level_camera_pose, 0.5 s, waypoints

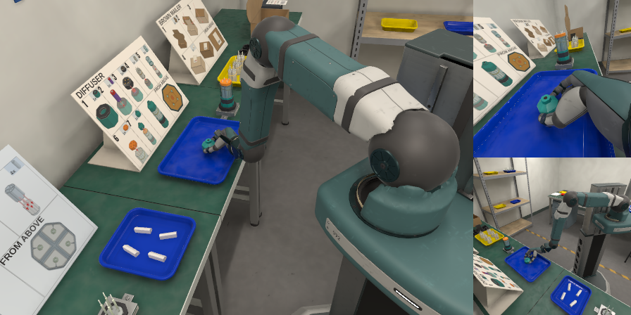R -124 739 935, -78 57 25, 30 0 95, 25, tips 15 19 124, 15 74 125, 6 44 71. Base. Camera 758, -3 65 76, 100 5 0
R469685484422557525530500595025t500500500i500500500m500500500 B500500500

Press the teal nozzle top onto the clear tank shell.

R469670493422557525531500595010t501511499i501491498m500500495
